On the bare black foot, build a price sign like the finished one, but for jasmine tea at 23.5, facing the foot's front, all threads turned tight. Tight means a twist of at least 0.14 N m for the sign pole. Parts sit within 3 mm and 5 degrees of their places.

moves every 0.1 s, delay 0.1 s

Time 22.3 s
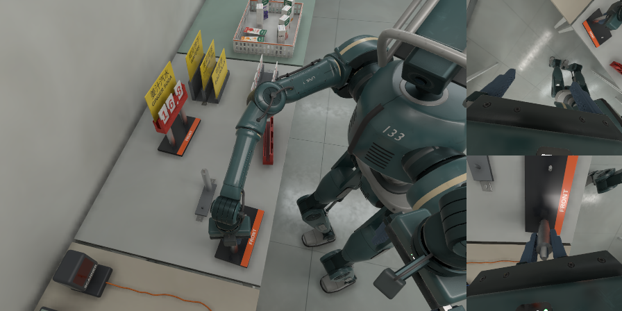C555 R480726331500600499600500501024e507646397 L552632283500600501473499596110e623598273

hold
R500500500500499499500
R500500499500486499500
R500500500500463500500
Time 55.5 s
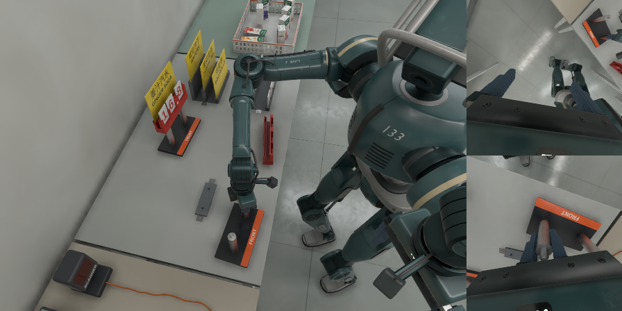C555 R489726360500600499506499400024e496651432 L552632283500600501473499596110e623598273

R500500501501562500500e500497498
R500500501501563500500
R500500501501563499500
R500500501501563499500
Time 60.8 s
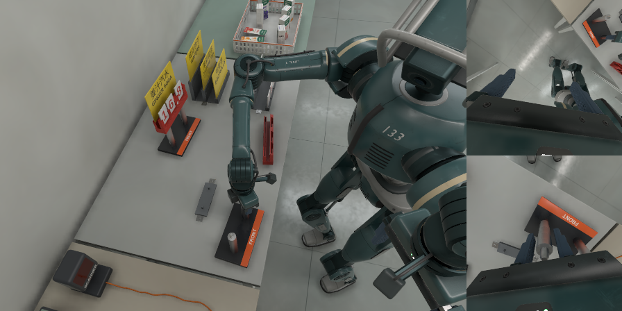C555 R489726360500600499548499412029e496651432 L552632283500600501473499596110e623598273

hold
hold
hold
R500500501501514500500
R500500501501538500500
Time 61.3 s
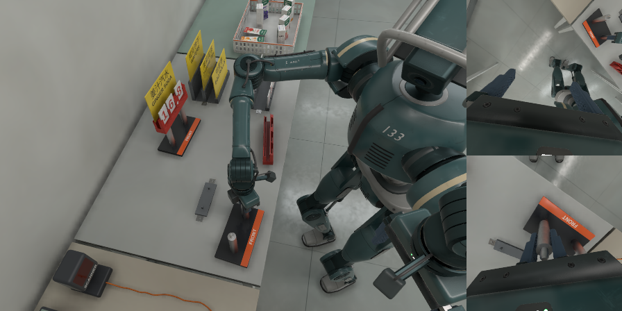C555 R489726360500600499548499412024e496651432 L552632283500600501473499596110e623598273

R500500501501556500500
R500500500501562500500e500497498
R500500500501563500500
R500500501501563500500
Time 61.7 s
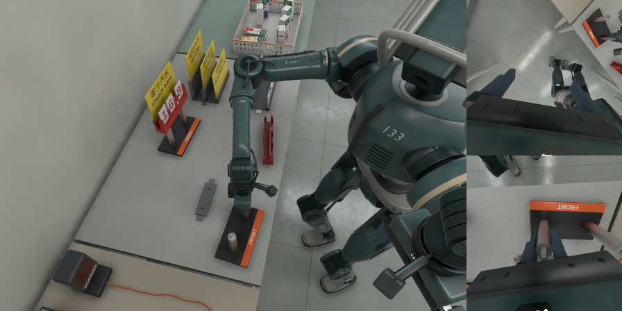C555 R489726359500600499473499404024e496651432 L552632283500600501473499596110e623598273

R500500501501564500500e500496499 Le500501500
R500500501501563499500
R500500501501563499500
R500500501501564499500
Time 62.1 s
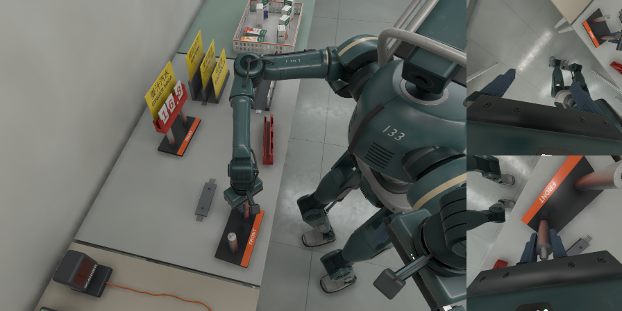C555 R489726359500600499408500461024e496650432 L552632283500600501473499596110e623598273

R500500501501564499500
R500500501501563499500e500496496
R500500501501563499500
R500500501501564499500
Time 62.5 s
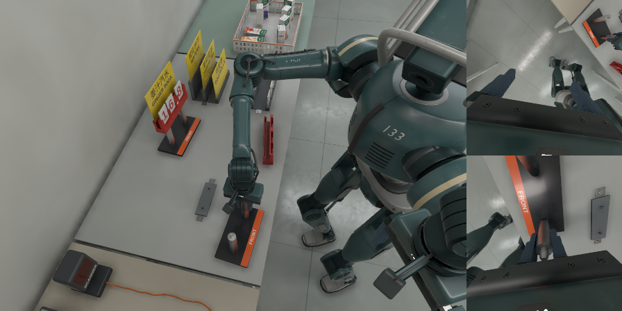C555 R489726359500600499412500547024e496648432 L552632283500600501473499596110e623598273

R500500501501564499500
R500500501501563499500
R500500500501563499500e501494497
R500500500501563499500
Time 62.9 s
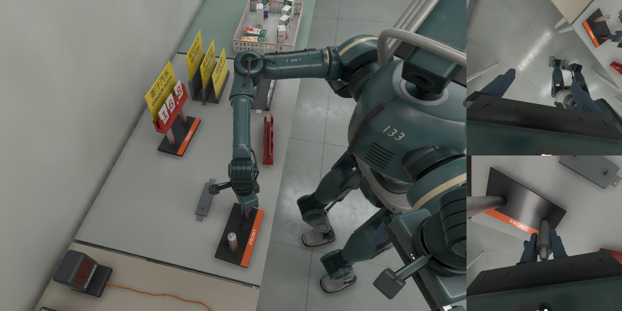C555 R489726360500600499482501598024e496647431 L552632283500600501473499596110e623599273

R500500501501563499500
R500500501501564499500
R500500501501564499500
R500500500501563499500
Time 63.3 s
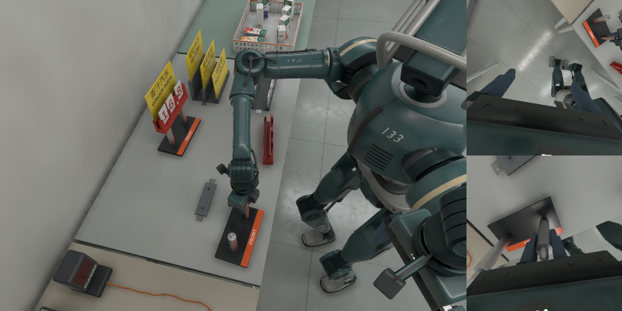C555 R489726360500600499567501575024e496646430 L552632283500600501473499596110e623599274

R500500500501549499500
R500500501500527499500
hold
hold
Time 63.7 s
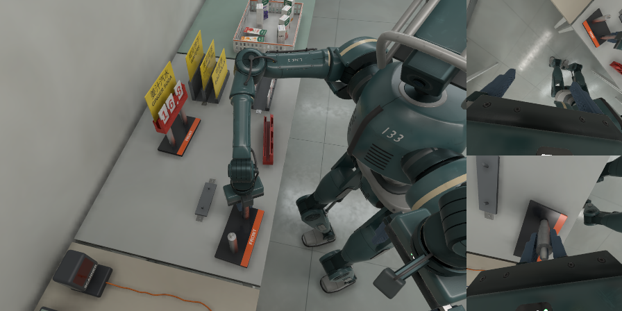C555 R489726360500600499596500527024e497645430 L552632283500600501473499596110e623599273

hold
R500500500500499499514
hold
hold
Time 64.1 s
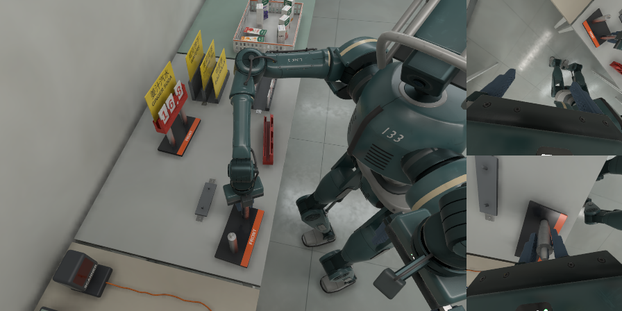C555 R489726360500600499596500528036e497645430 L552632283500600501473499596110e623599273

hold
R500500500500487500500
R500500500500463500500
R500500500500444500500
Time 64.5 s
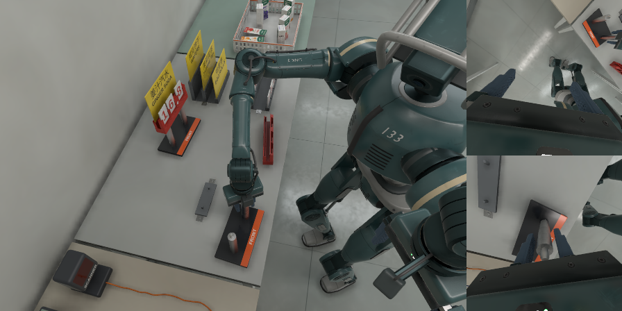C555 R489726360501600499587500549038e497646430 L552632283500600501473499596110e623599273

R500500500499438500500
R500500500499438500500
R500500500499436500500
R500500500499437500500
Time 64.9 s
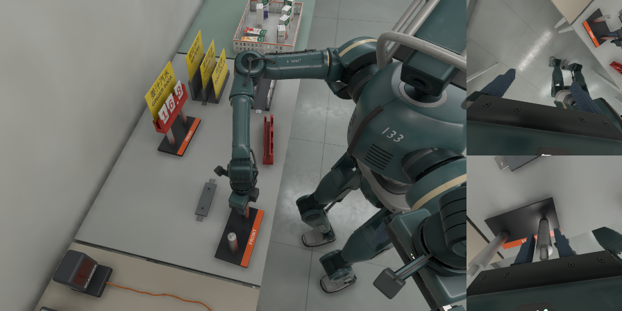C555 R489726360501600499517501598038e496648431 L552632283500600501473499596110e623599273

R500500500499436500500e500500500
R500500500500437500500
R500500500499438501500
R500500500499436500500
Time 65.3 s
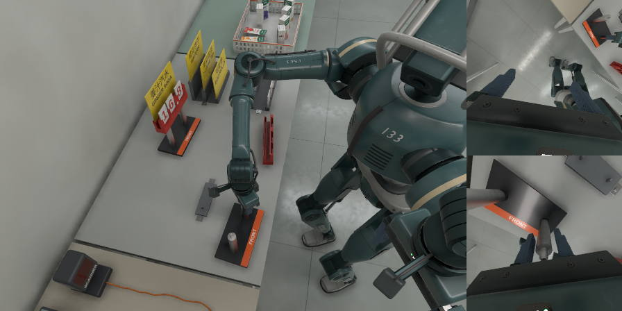C555 R489726360501600499434501575038e496649431 L552632283500600501473499596110e623599274

R500500501499436500500
R500500500500437500500
R500500500500437500500
R500500499499437500500
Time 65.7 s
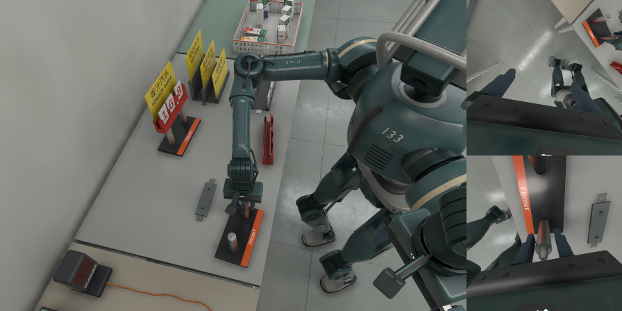C555 R489726360501600500400500495038e496650432 L552632283500600501473499596110e623599274

R500500500499437500500e500500501
R500500500499437500500
R500500500500436500500
R500500500500437500500
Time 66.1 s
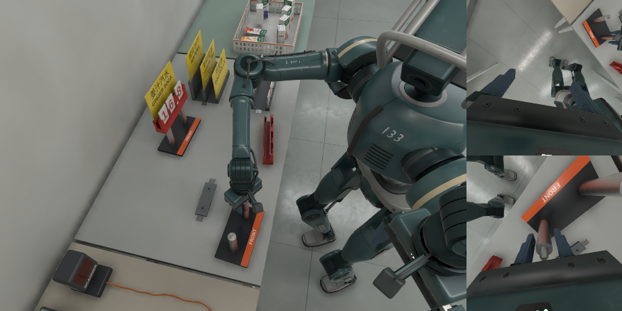C555 R489726360500600499442500418038e496651432 L552632283500600501473499596110e623599273

R500500500499437500500
R500500500499437500500
R500501500500437500500
R500500500500451500479
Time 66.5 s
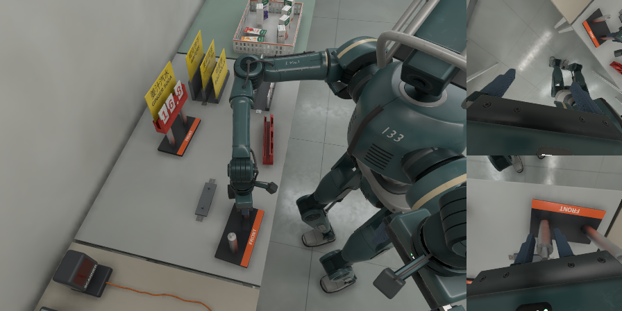C555 R489726360500600499528499404038e496652433 L552632284500600501473499596110e623599273

R500500500500474500500
hold
hold
hold
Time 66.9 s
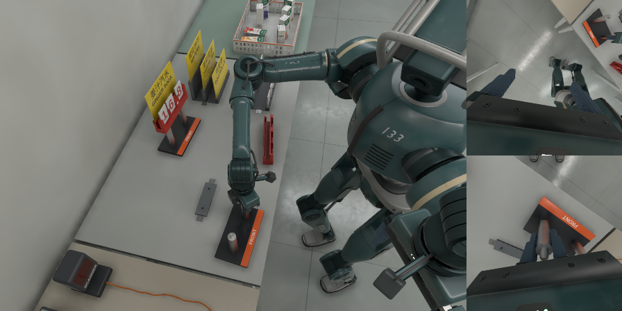C555 R489726360500600499549499413024e496653433 L552632283500600501473499596110e623599273

hold
R500500500500514500500e500497498
R500500500500537500500
R500500500501555500500
R500500501501562500500
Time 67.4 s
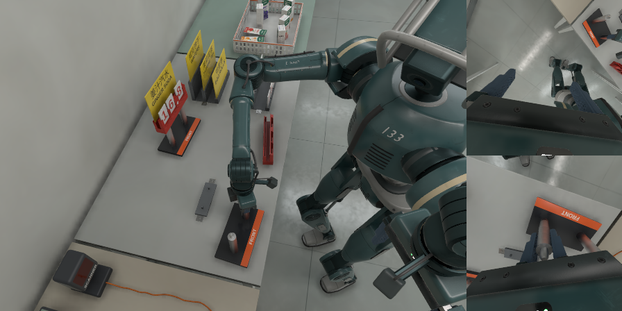C555 R489726359500600499507499400024e496652432 L552632283500600501473499596110e623599273

R500500501501564500500e500497498
R500500501501563500500
R500500501501562500500
R500500501501563499504
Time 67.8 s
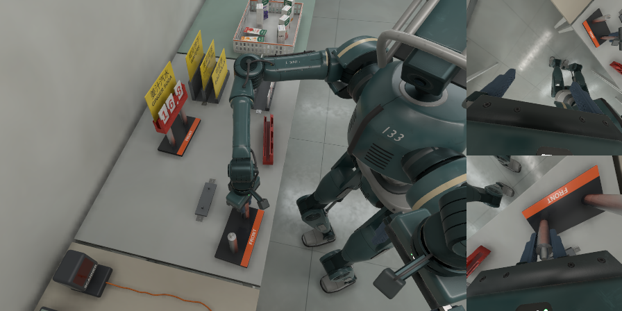C555 R489727360500600499426499433024e496651432 L552632283500600501473499596110e623599273

R500500500501563499500e500497497
R500500500501564499500
R500500500501563499500
R500500501501563499500
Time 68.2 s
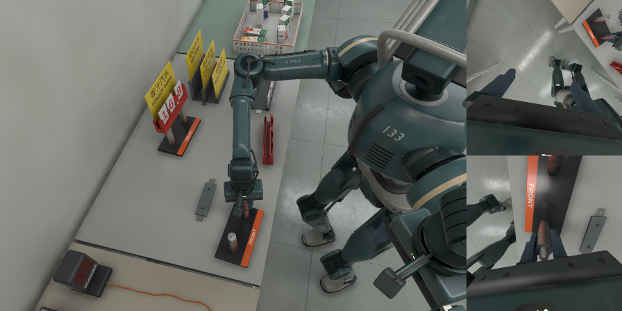C555 R489727360500600499401500516024e496650432 L552632283500600501473499596110e623598273

R500500501501563499500e500496497
R500500500501563499500
R500500500501563499500
R500500500501564499500
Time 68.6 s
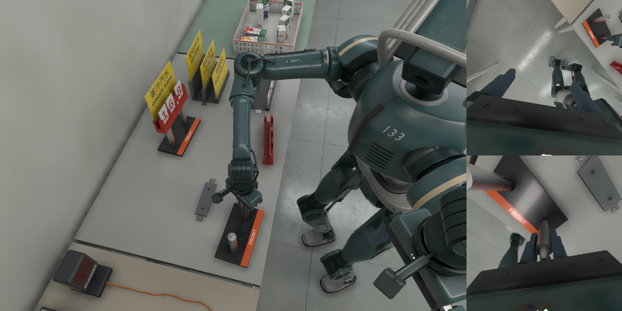C555 R489727360500600499451501587024e496649432 L552632283500600501473499596110e623598273

R500500501501564499500e501494499
R500500501501563499500
R500500501501563499500
R500500501501563500500
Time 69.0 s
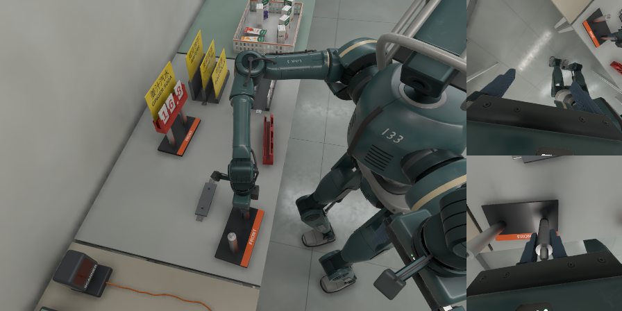C555 R489727359500600499538501593024e496647431 L552632283500600501473499596110e623600274

R500500501501563500500
R500500501501563499500
R500500501501550499500
R500500501501526499500
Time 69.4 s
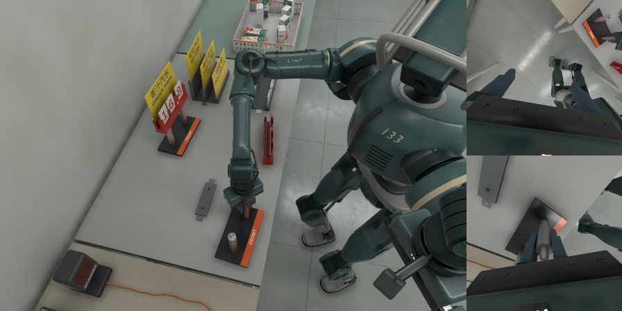C555 R489727359500600499594500534024e497646431 L552632283500600501473499596110e623599274

hold
hold
R500500501501500500514
hold
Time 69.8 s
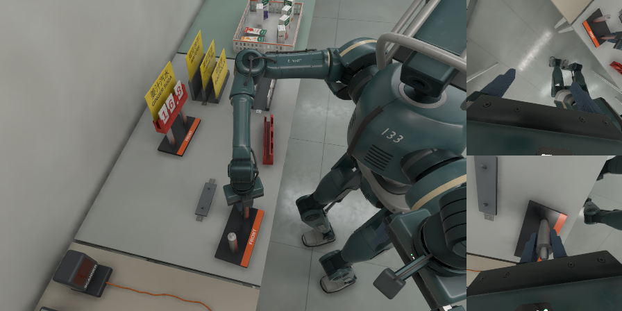C555 R489727360500600499596500527027e497646430 L552632283500600501473499596110e623599274

hold
hold
R500500499500496499500
R500500500500475499500
